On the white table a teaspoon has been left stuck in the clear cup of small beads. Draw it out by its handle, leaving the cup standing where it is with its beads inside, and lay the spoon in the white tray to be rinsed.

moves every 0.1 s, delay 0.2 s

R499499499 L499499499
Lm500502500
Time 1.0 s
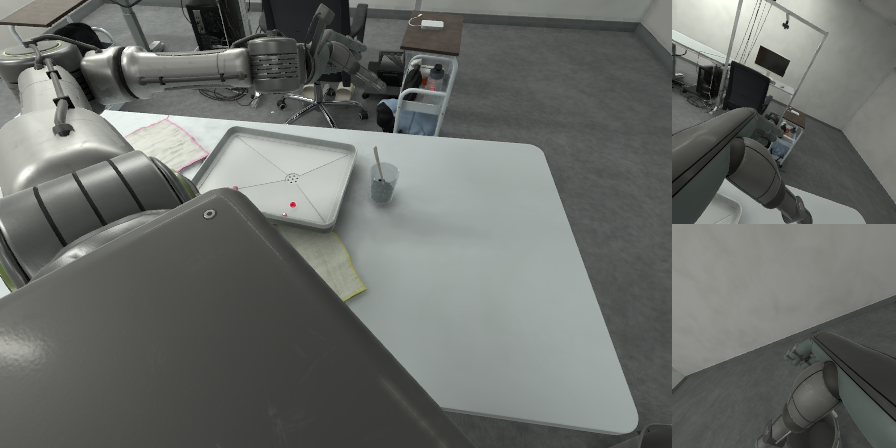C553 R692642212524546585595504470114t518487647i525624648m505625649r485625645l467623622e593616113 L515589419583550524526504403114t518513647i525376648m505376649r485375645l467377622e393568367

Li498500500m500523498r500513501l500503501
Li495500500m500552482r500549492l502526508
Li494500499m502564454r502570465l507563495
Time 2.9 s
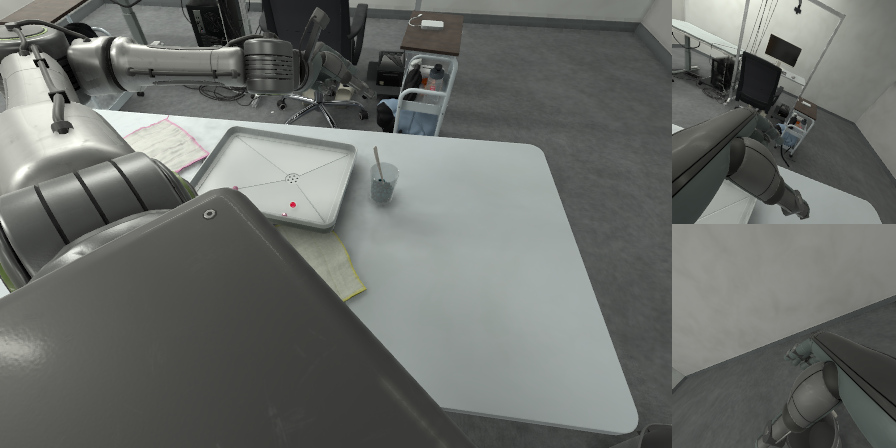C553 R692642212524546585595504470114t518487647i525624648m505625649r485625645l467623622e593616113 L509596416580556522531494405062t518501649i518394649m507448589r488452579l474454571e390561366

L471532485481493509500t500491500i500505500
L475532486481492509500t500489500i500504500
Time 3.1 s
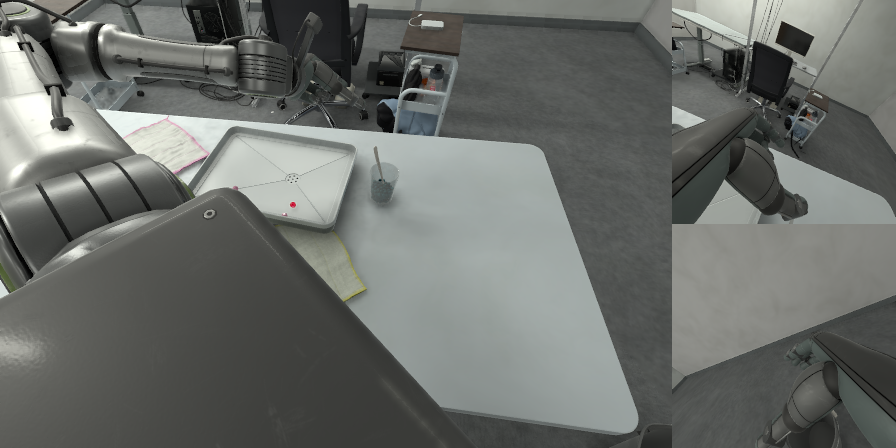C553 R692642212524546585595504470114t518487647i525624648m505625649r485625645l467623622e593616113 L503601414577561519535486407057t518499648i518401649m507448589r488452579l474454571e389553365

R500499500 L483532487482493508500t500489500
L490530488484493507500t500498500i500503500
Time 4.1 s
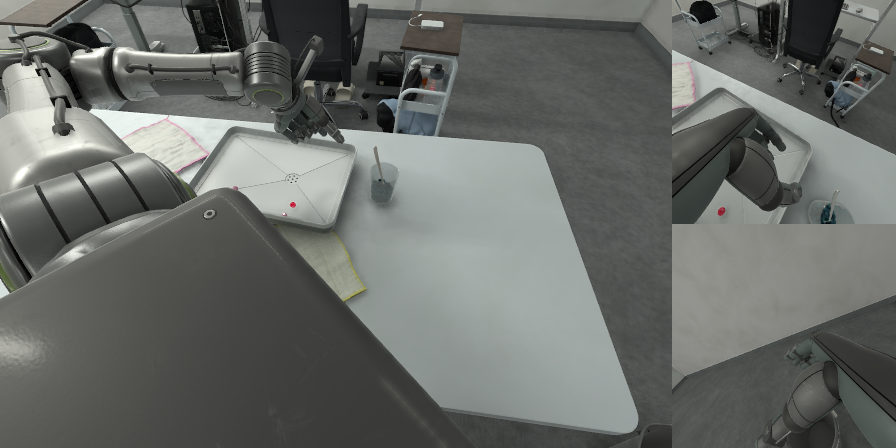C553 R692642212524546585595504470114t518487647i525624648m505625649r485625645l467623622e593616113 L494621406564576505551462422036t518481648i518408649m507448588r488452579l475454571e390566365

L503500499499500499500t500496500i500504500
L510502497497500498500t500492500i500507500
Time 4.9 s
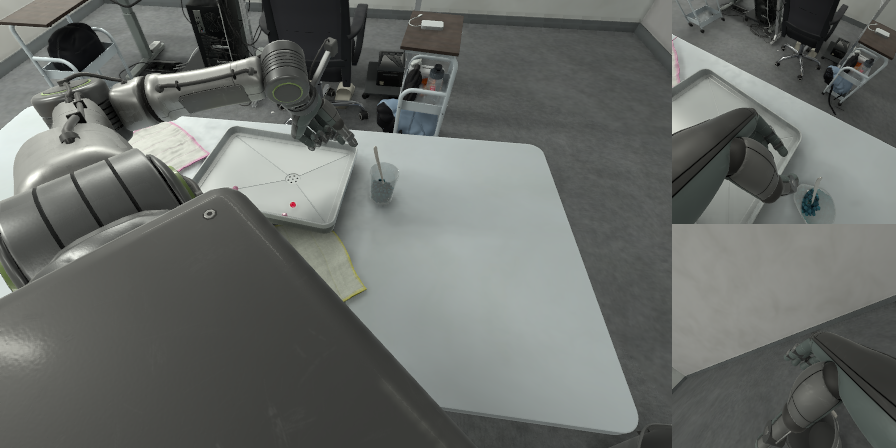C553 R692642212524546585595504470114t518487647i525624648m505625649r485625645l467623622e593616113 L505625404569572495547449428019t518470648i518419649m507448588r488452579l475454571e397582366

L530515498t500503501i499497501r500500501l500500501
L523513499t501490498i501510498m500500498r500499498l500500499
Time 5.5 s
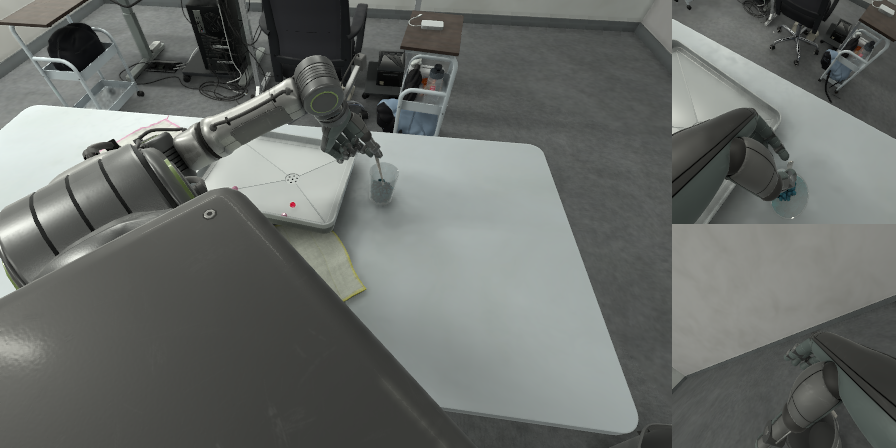C553 R692642212524546585595504470114t518487647i525624648m505625649r485625645l467623622e593616113 L519632403572569490545443431008t518463648i518426648m508448588r488452578l475454571e416607364

hold
hold
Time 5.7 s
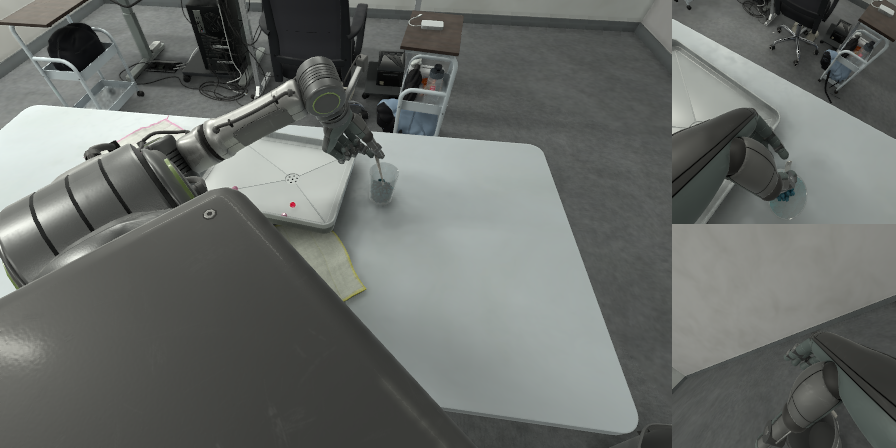C553 R692642212524546585595504470114t518487647i525624648m505625649r485625645l467623622e593616113 L520632403572569490545443431010t518464648i518424649m508448589r488452578l475454571e417609364

hold
hold
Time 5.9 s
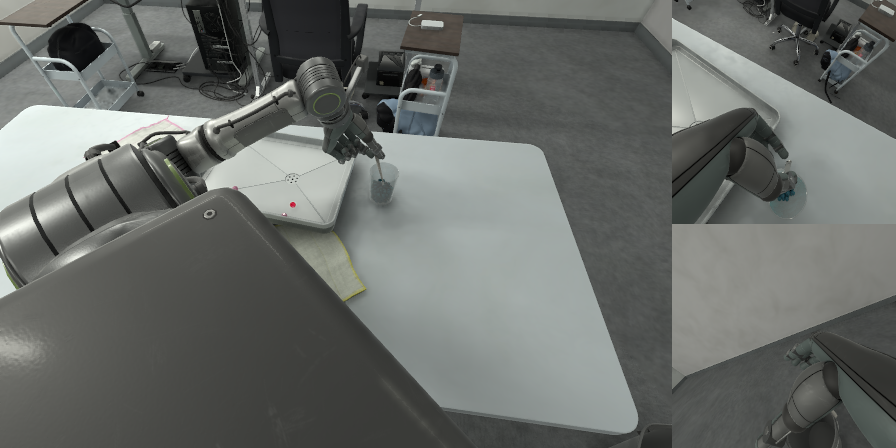C553 R692642212524546585595504470114t518487647i525624648m505625649r485625645l467623622e593616113 L520632403572569490545443431011t518465648i518424649m508448589r488452578l474454571e417609364

hold
L498498499
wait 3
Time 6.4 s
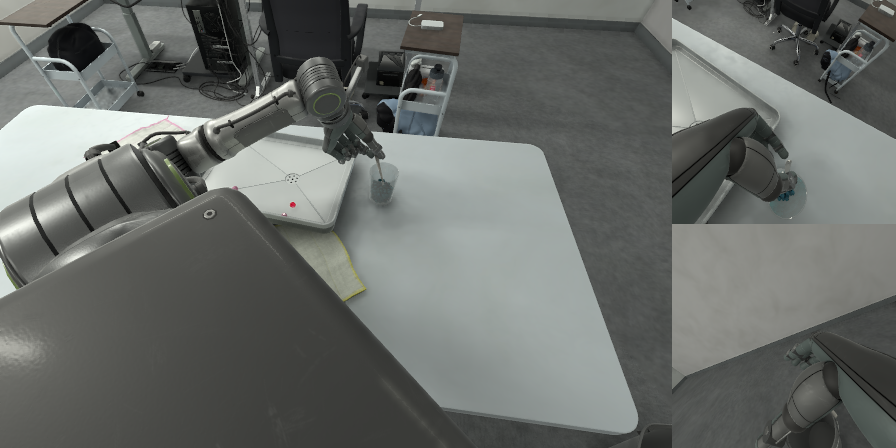C553 R692642212524546585595504470114t518487647i525624648m505625649r485625645l467623622e593616113 L520632403572569490545443431011t518465648i518424649m508448589r488452578l474454571e417609364

hold
L499499499t500497500i500503500
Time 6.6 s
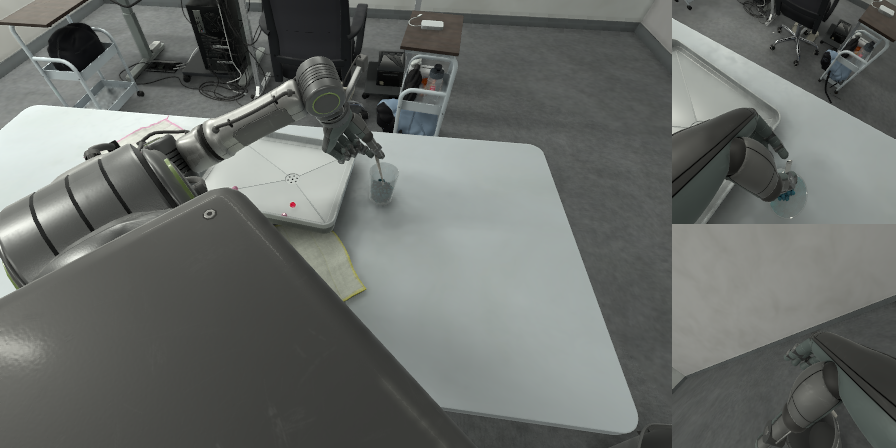C553 R692642212524546585595504470114t518487647i525624648m505625649r485625645l467623622e593616113 L520632403572569490545443431011t518465648i518424649m508448589r488452578l474454571e417609364

L498498499t500495500i500504500
Li500504500
L498497499t500496500i501505500
L498498499t500496500i501504500
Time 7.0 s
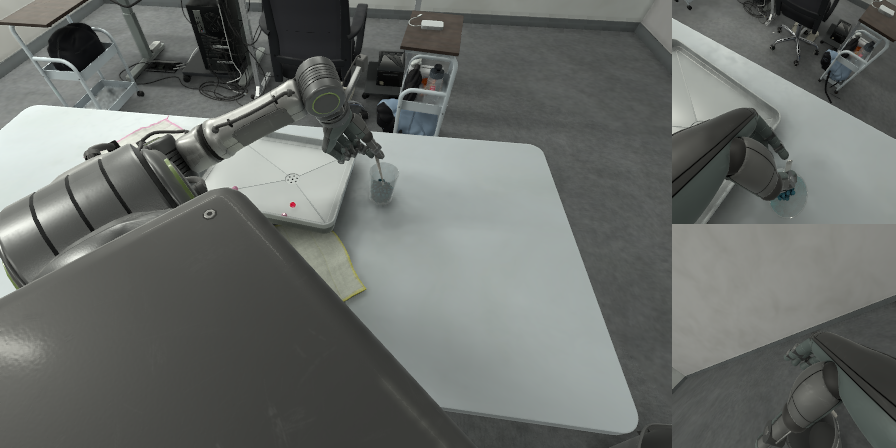C553 R692642212524546585595504470114t518487647i525624648m505625649r485625645l467623622e593616113 L520632403572569490546443431008t518463648i518426649m508448589r488452578l474454571e417608364

Lt500496500i501505500
Lt500496500i500504500
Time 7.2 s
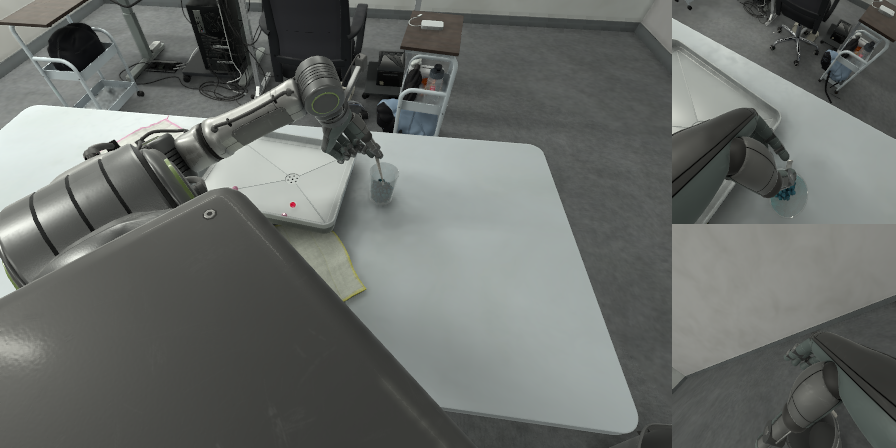C553 R692642212524546585595504470114t518487647i525624648m505625649r485625645l467623622e593616113 L519632403572569490546443431004t518460648i518428649m508448589r488452578l474454571e416608364

Lt500496500i500504500
Lt500496500i500505500
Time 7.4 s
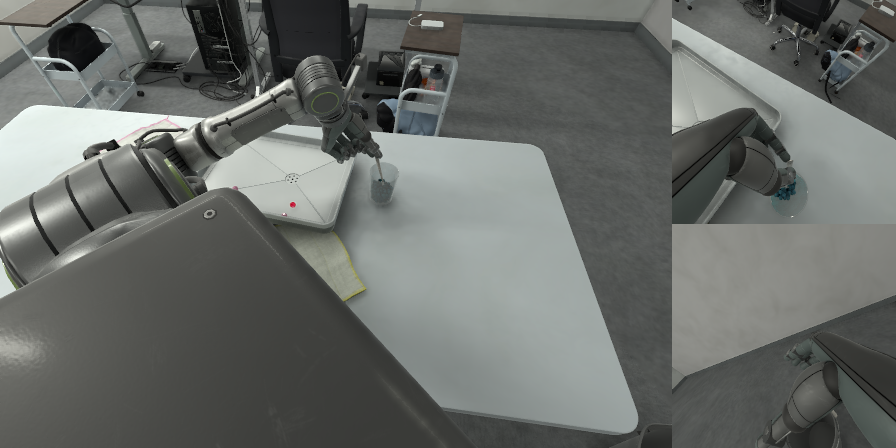C553 R692642212524546585595504470114t518487647i525624648m505625649r485625645l467623622e593616113 L519631403572569490546443431000t518458648i519431649m508448589r488452578l474454571e416608364

Lt500496500i501505500
Lt500495500
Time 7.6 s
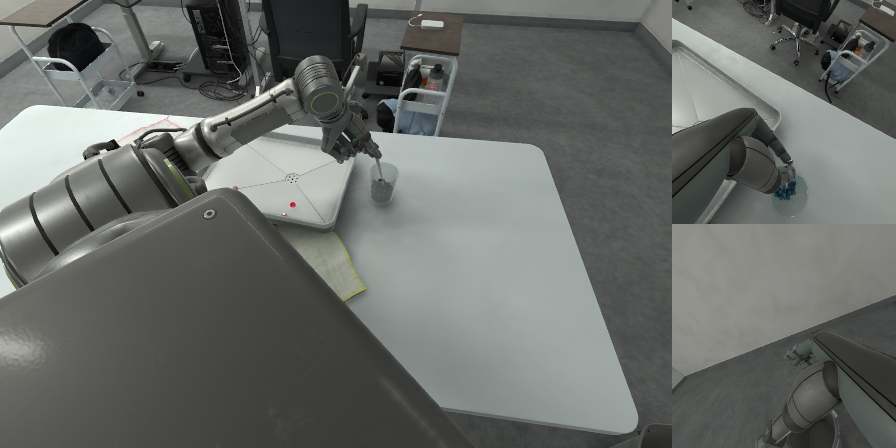C553 R692642212524546585595504470114t518487647i525624648m505625649r485625645l467623622e593616113 L519631403572569490545443431000t518455648i519434649m508448589r488452578l474454571e416608364

L499498499t500497499i501503499m500500499l501500499
L499493499503500501500t500493497i501507497m500500497r500500497l501499497
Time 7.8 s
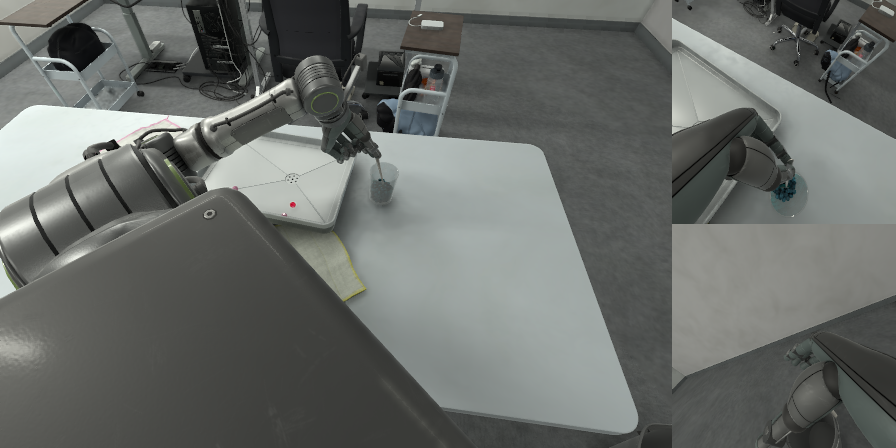C553 R692642212524546585595504470114t518487647i525624648m505625649r485625645l467623622e593616113 L519631403572569490545443431000t518454648i519436650m508448589r488452578l474454571e416608364

L500486499506500502500t501490496i502510496m500500496
L500477498509500504500i501510496m500500496r500500496l501500497
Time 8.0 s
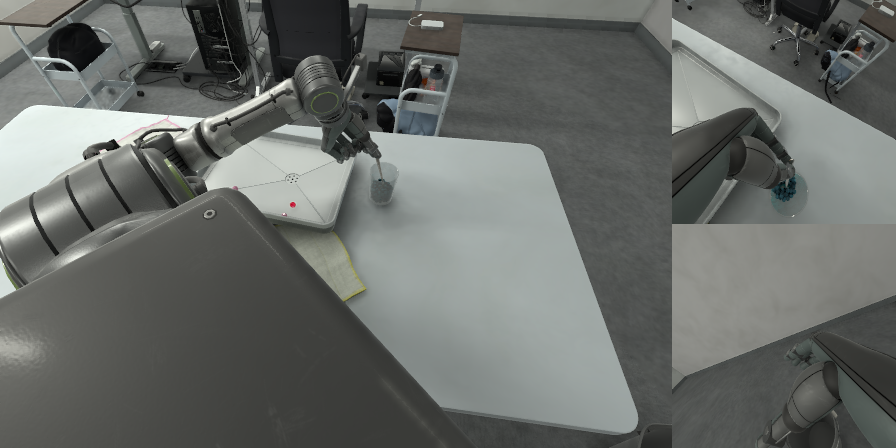C553 R692642212524546585595504470114t518487647i525624648m505625649r485625645l467623622e593616113 L519631403572569490545443431000t518453649i520436650m508448589r488452578l475454571e416608364

L500470498511500505500t501490497m500500496r500500497l501500497
L500463498512500506500m500500496r500500497
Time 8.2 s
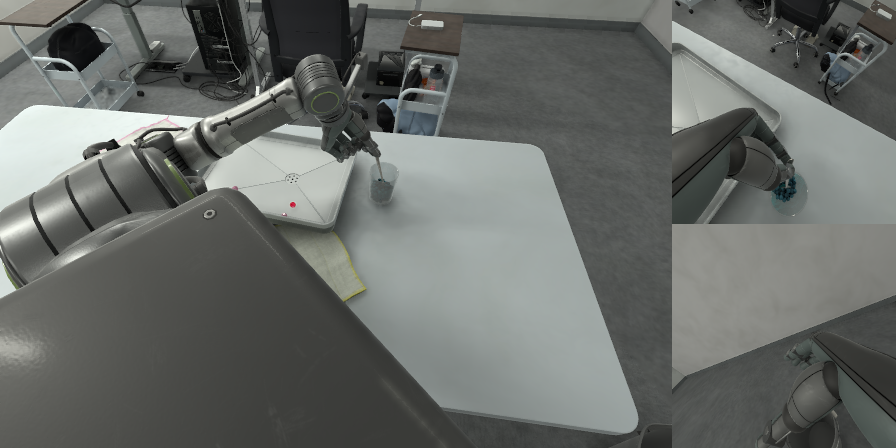C553 R692642212524546585595504470114t518487647i525624648m505625649r485625645l467623622e593616113 L519630403571570492546445430000t518453648i520437649m508448586r488452576l475453569e417607365

L500458498512500506500m500500496r500500497l500500497
L500453498511500505500m500500496r500499497l500500497
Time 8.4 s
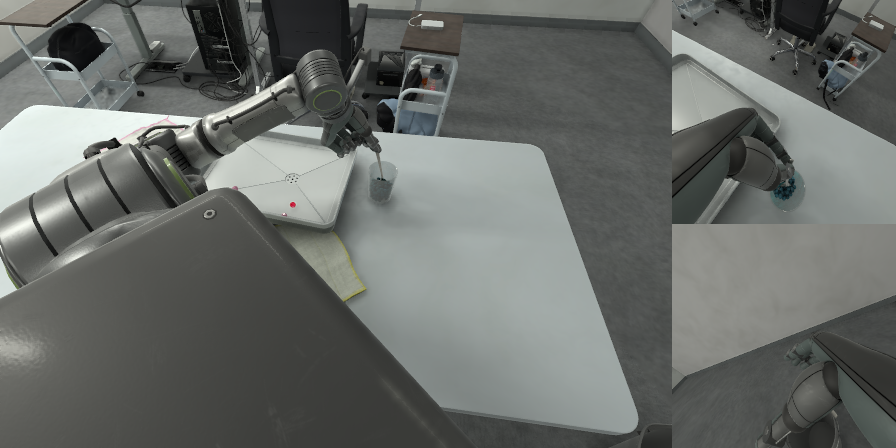C553 R692642212524546585595504470114t518487647i525624648m505625649r485625645l467623622e593616113 L519626403569572496547451427000t518453648i520437649m508448584r488452574l475453567e418607366

L500451498508500504500
L500456499505500502500m500500496r500499497l500499497
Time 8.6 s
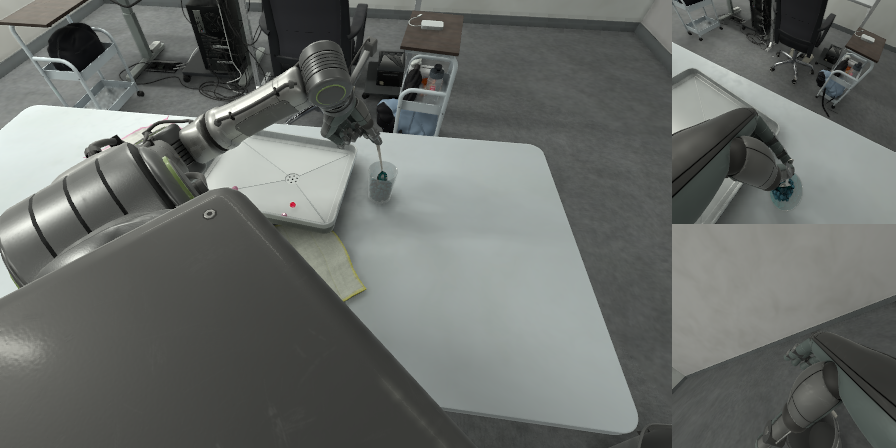C553 R692642212524546585595504470114t518487647i525624648m505625649r485625645l467623622e593616113 L519619403567575501549458424000t518452648i520437649m508448581r489452573l475453566e421605368

L500464499
L499477499m500499497r499499497
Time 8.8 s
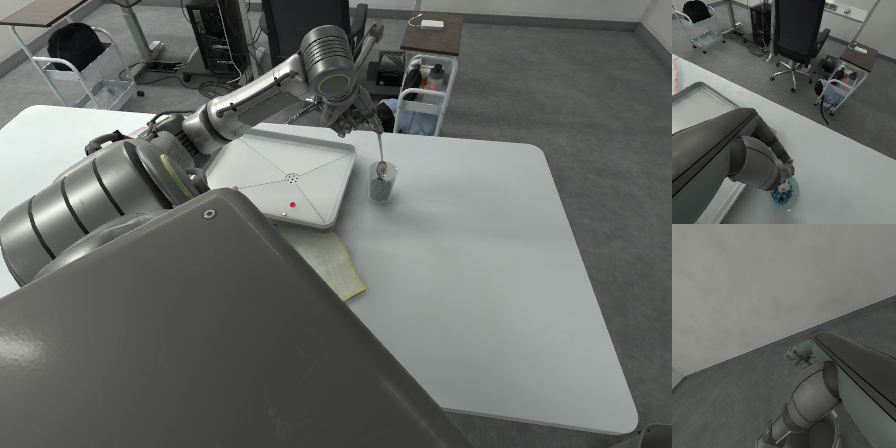C553 R692642212524546585595504470114t518487647i525624648m505625649r485625645l467623622e593616113 L519612403565576506550463422000t518452648i520437649m508448579r489451571l475453564e423601372

Ll500499499
hold
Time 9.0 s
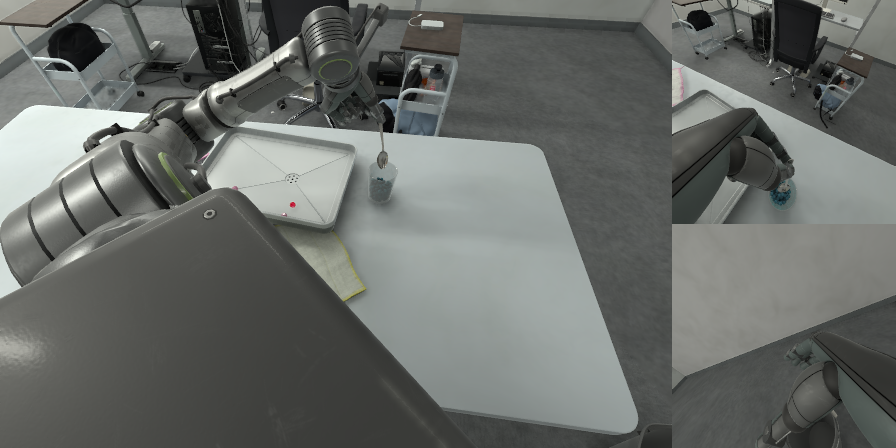C553 R692642212524546585595504470114t518487647i525624648m505625649r485625645l467623622e593616113 L519605403564577507551465421000t518452648i520437649m508448577r489451569l475452562e425597375

Lm500499499r500498499l500499499
hold
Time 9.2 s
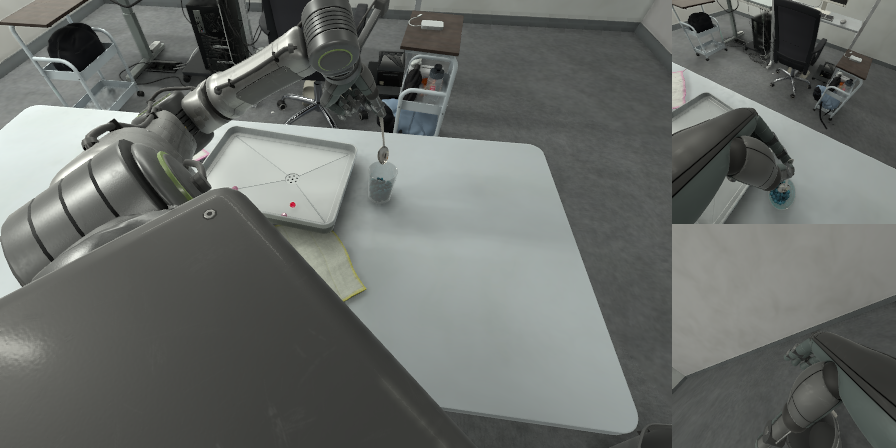C553 R692642212524546585595504470114t518487647i525624648m505625649r485625645l467623622e593616113 L519603403564577507551465421000t518452648i520437649m508447575r488451568l474452561e425594376

hold
L497498501501502503500
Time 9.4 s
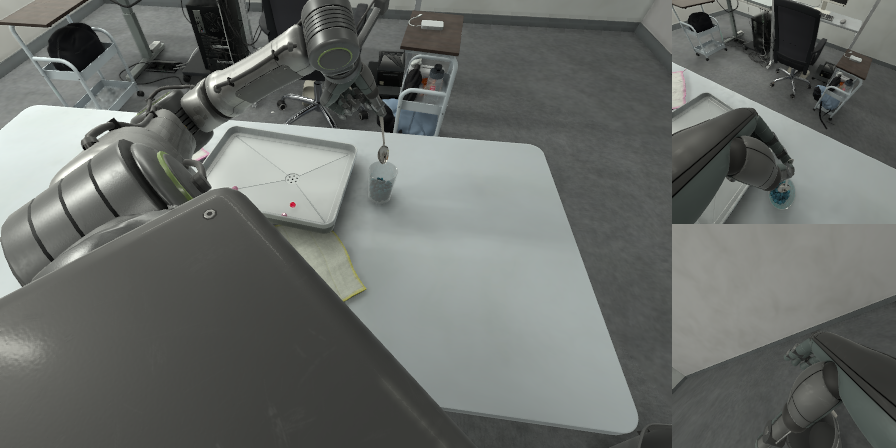C553 R692642212524546585595504470114t518487647i525624648m505625649r485625645l467623622e593616113 L519602403564577507550465421000t518452648i520437649m508446575r488449567l474451561e425594376

L493496503501504506500
L488493505502507510500
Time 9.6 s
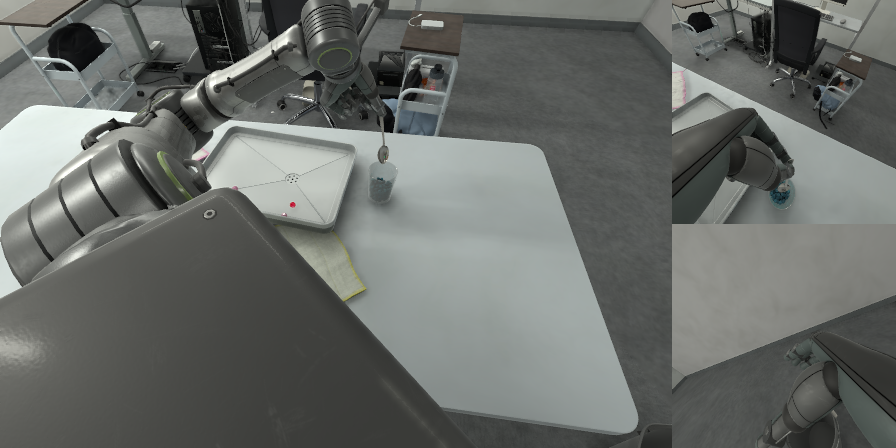C553 R692642212524546585595504470114t518487647i525624648m505625649r485625645l467623622e593616113 L519602403564577507550465421000t518452648i520437649m508446575r488449567l474451561e425594376

L482492507503510514500
L478493509504511517500
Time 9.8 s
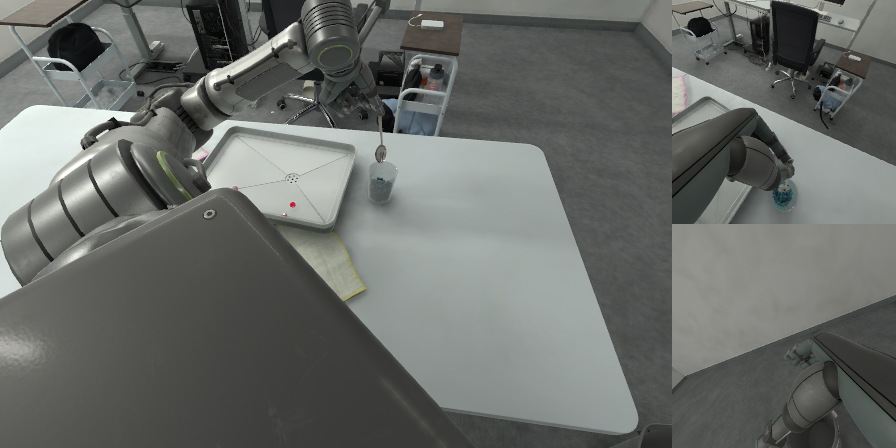C553 R692642212524546585595504470114t518487647i525624648m505625649r485625645l467623622e593616113 L518602403561579506550468419000t518452648i520437649m508446575r488449567l474451561e425593377

L475495511504512519500
L473497512504513520500
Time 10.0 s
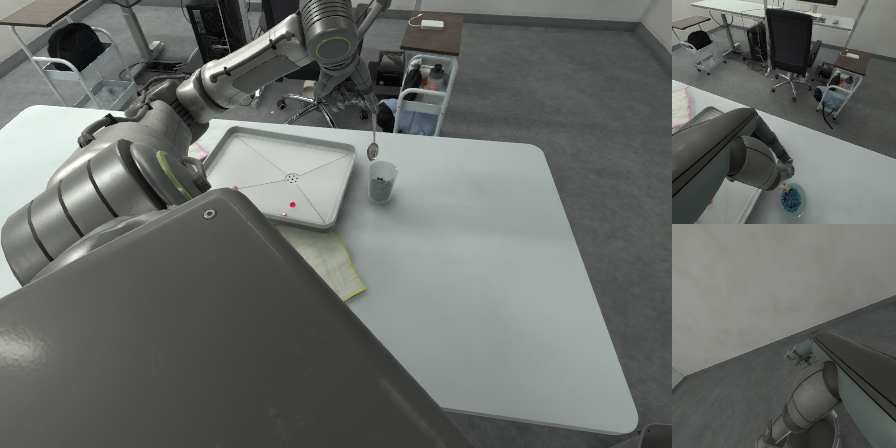C553 R692642212524546585595504470114t518487647i525624648m505625649r485625645l467623622e593616113 L515601404555584504547473416000t518452648i520437649m508446575r488449567l474451561e423590378

L471499512504513521500
L470501512503513521500
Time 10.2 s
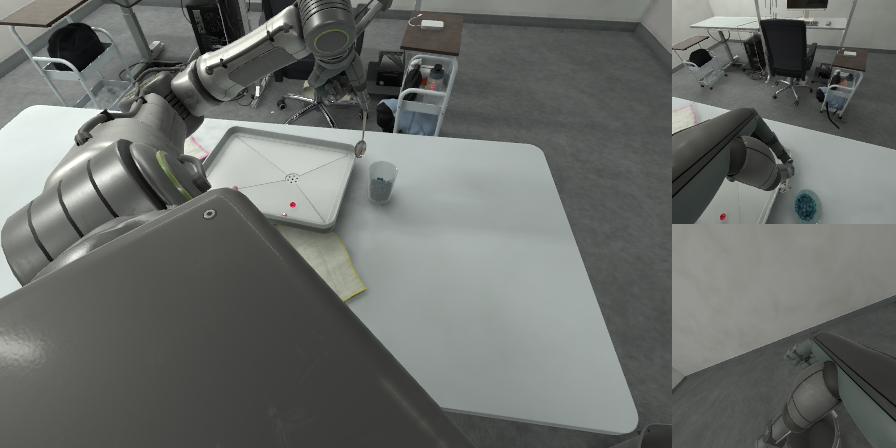C553 R692642212524546585595504470114t518487647i525624648m505625649r485625645l467623622e593616113 L511601406546589503544480412000t518452648i520437649m508446575r488449567l474451561e422587378

L469503512504513521500
L468506513504513520500
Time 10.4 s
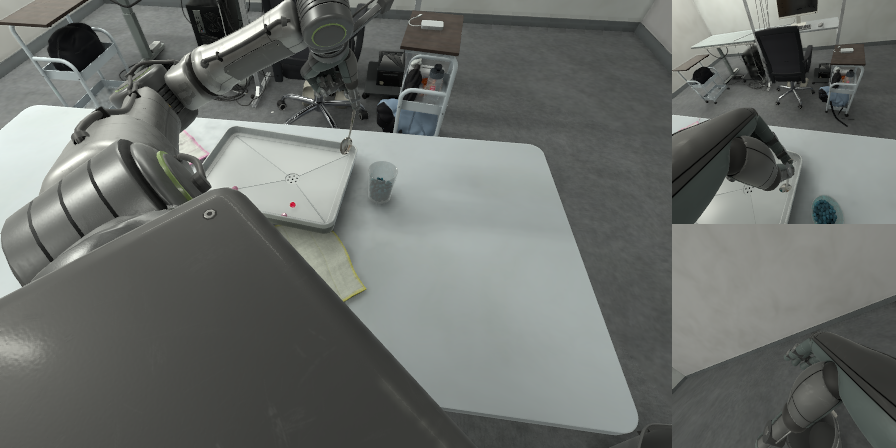C553 R692642212524546585595504470114t518487647i525624648m505625649r485625645l467623622e593616113 L505601408535594501539487409000t518452648i520437649m508446575r488449567l474451561e420584379

L467508513504513520500t502490497
L466510513504513520500
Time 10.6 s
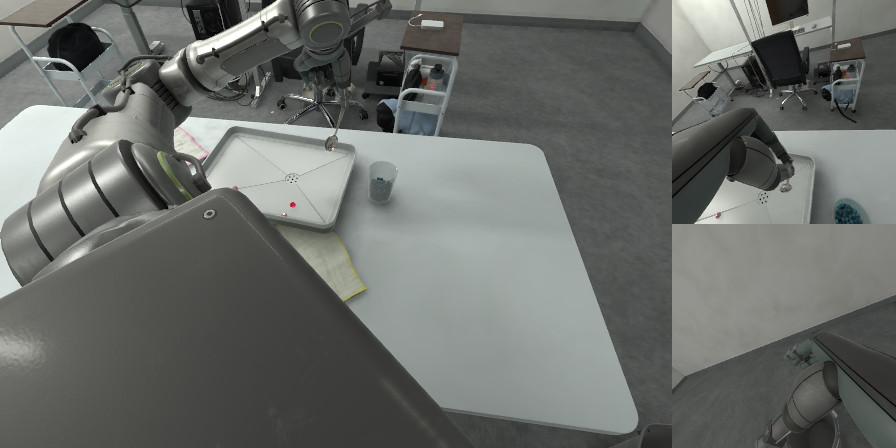C553 R692642212524546585595504470114t518487647i525624648m505625649r485625645l467623622e593616113 L500602410524597501533493406000t518452648i520437649m508446575r488449567l474451561e418582378

L465512513504513521500
L465514513504513521500
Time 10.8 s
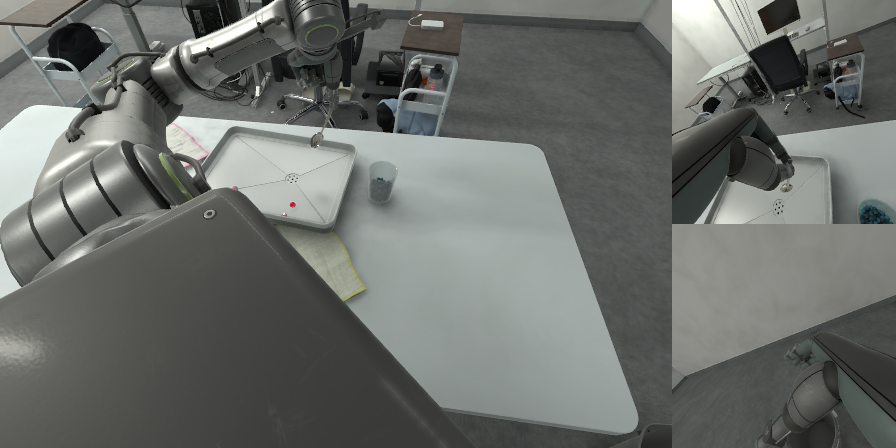C553 R692642212524546585595504470114t518487647i525624648m505625649r485625645l467623622e593616113 L494603412513599502527498404000t518452648i520437649m508446575r488449567l474451561e415580378

L465517513504513520500
L464520513504513520500
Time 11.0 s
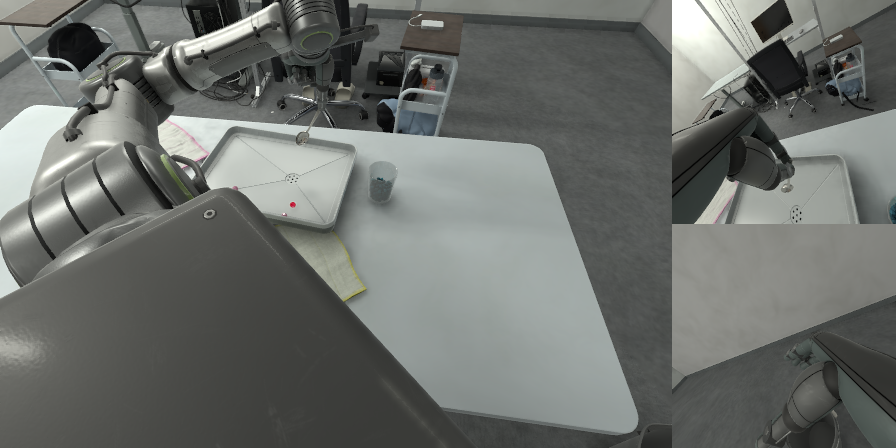C553 R692642212524546585595504470114t518487647i525624648m505625649r485625645l467623622e593616113 L488606415501600503519503402000t518452648i520437649m508446575r488449567l474451561e412579376

L464522513504513520500
L464525513504513520500
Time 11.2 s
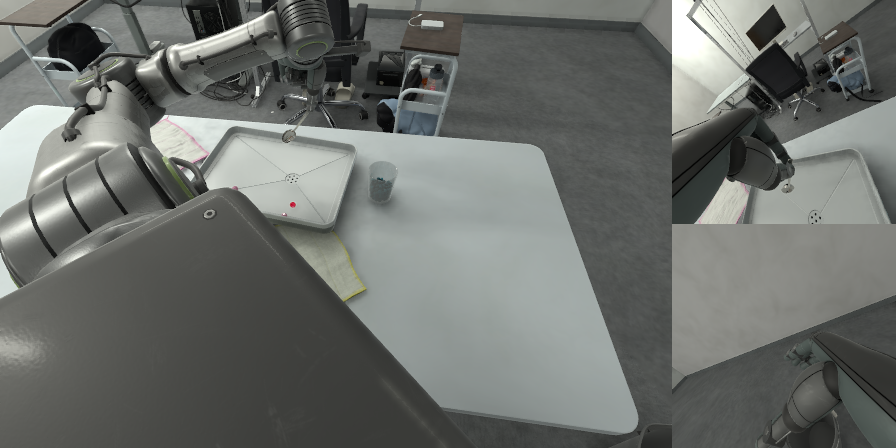C553 R692642212524546585595504470114t518487647i525624648m505625649r485625645l467623622e593616113 L482609417490599506511507401000t518452648i520437649m508446575r488449567l474451561e409579375

L464529512504513520500
L465536512504512520500
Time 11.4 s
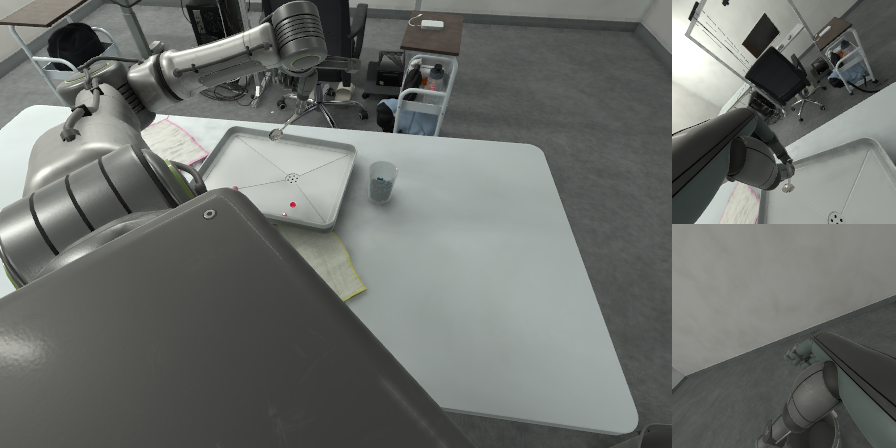C553 R692642212524546585595504470114t518487647i525624648m505625649r485625645l467623622e593616113 L476612420480598509503510401000t518452648i520437649m508446575r488449567l474451561e405579373

L466541511504512520500
L472542509504510516500
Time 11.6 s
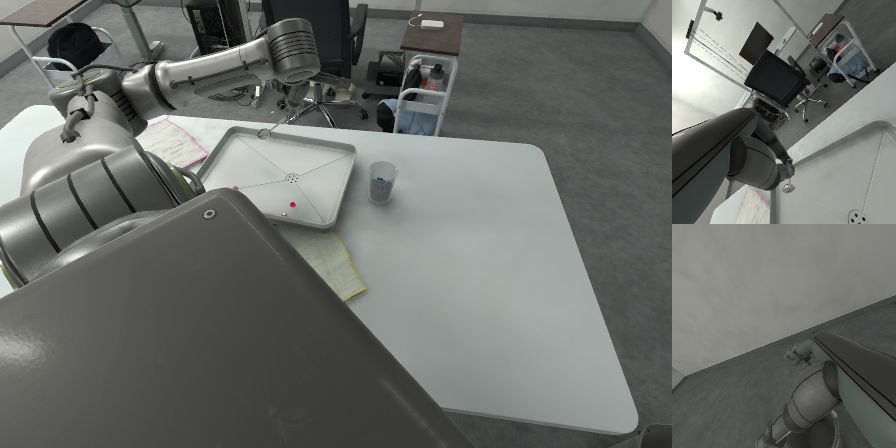C553 R692642212524546585595504470114t518487647i525624648m505625649r485625645l467623622e593616113 L470617422470594513494511401000t518452648i520437649m508446575r488449567l474451561e402581370

L478540507503508512500
L487533504
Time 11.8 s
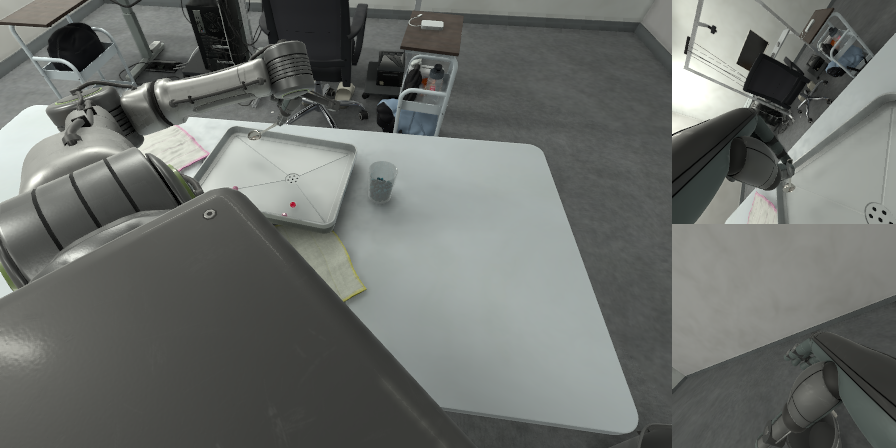C553 R692642212524546585595504470114t518487647i525624648m505625649r485625645l467623622e593616113 L464624424460590517486512402000t518452648i520437649m508446575r488449567l474451561e400586366

L494527501501502504500
L500523499
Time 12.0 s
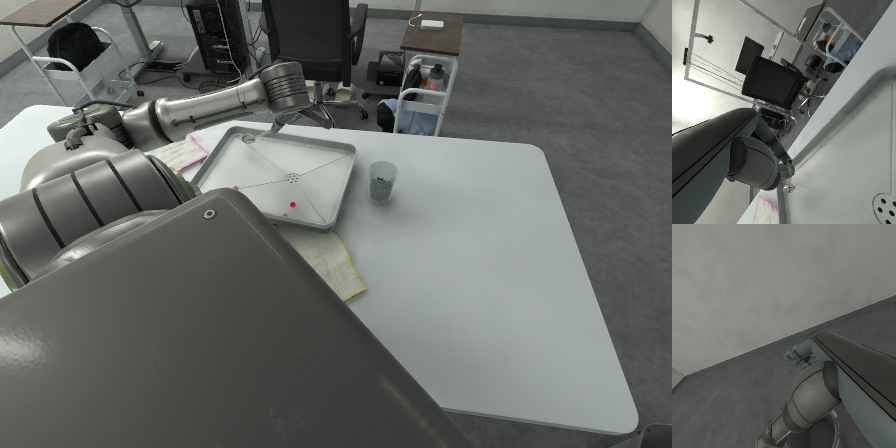C553 R692642212524546585595504470114t518487647i525624648m505625649r485625645l467623622e593616113 L461630426455587520481513403000t518452648i520437649m508446575r488449567l474451561e398592362

L505521498
L507520498
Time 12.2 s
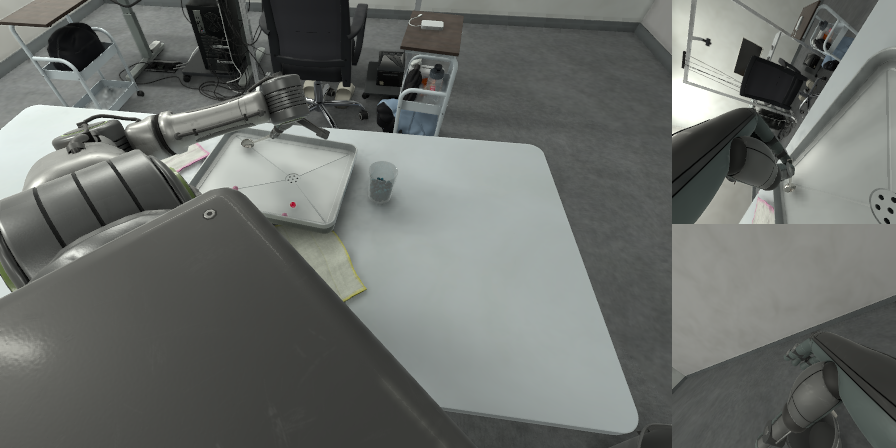C553 R692642212524546585595504470114t518487647i525624648m505625649r485625645l467623622e593616113 L460635426454586520480513403000t518452648i520437649m508446575r488449567l474451561e398597360

L507519497
L506519497
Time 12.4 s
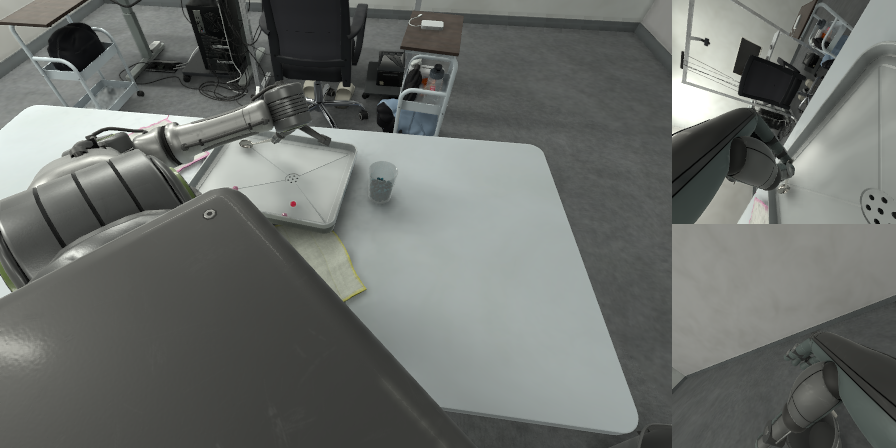C553 R692642212524546585595504470114t518487647i525624648m505625649r485625645l467623622e593616113 L460638426454586521480512403000t518452648i520437649m508446575r488449567l474451561e400601358

L505517498
L503512499
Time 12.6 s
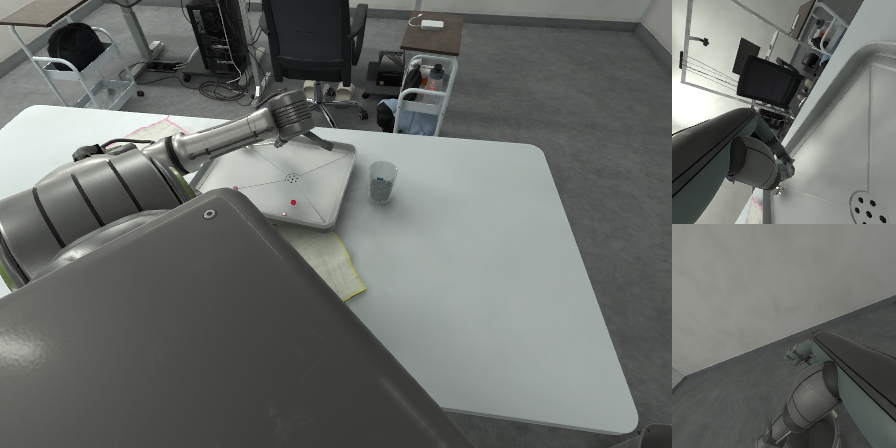C553 R692642212524546585595504470114t518487647i525624648m505625649r485625645l467623622e593616113 L462641426454586521480513403000t518452648i520437649m508446575r488449567l474451561e402606356

L501506499
hold
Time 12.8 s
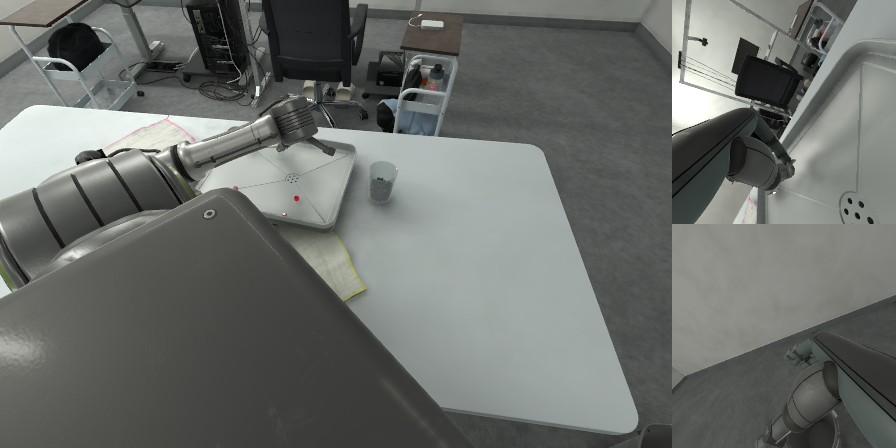C553 R692642212524546585595504470114t518487647i525624648m505625649r485625645l467623622e593616113 L463644425454586521480513403000t518452648i520437649m508446575r488449567l474451561e404610354

hold
hold
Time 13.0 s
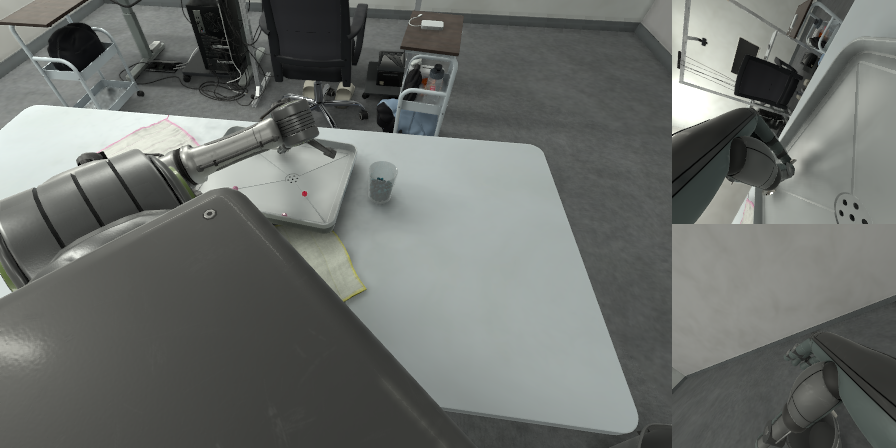C553 R692642212524546585595504470114t518487647i525624648m505625649r485625645l467623622e593616113 L463645425453586521480513403000t518452648i520437649m508446575r488449567l474451561e405612353

hold
hold
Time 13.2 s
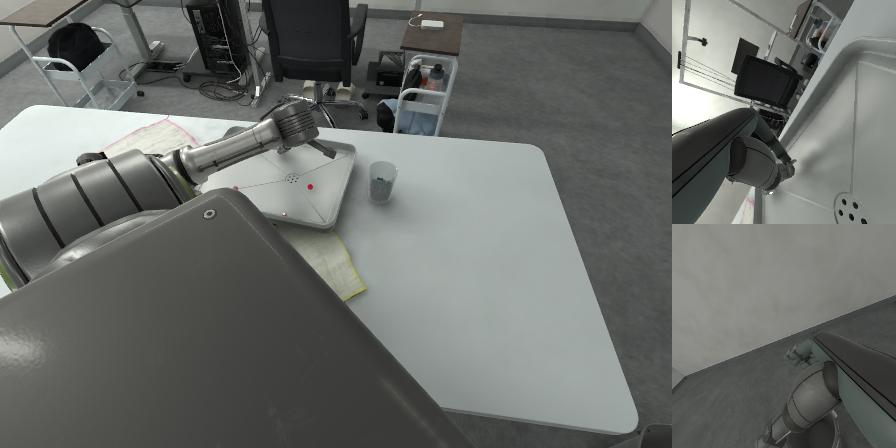C553 R692642212524546585595504470114t518487647i525624648m505625649r485625645l467623622e593616113 L463645425454586521480513403000t518452648i520437649m508446575r488449567l474451561e405612353

hold
Lt502489496
